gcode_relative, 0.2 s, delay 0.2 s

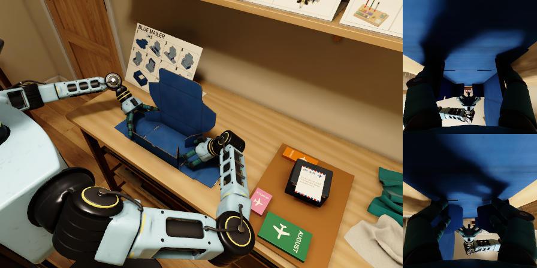R 496 -119 33, 0 71 -71, -100 0 0, 75, tips 19 -45 131, 19 46 131, -19 46 131, -19 -45 131. L 502 134 27, 0 -71 -71, 100 0 1, 112, tips 20 62 133, 19 -68 130, -19 -90 116, -19 92 115. Base. Camera 41 -485 743, 57 40 -72, 59 -81 2

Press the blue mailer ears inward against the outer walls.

T1 G91 G1 X0.1 Y7.6 Z-0.1 A0.0 B0.0 C0.0 S75.1
T2 G91 G1 X0.0 Y0.0 Z0.0 A0.0 B0.0 C0.0 S98.1
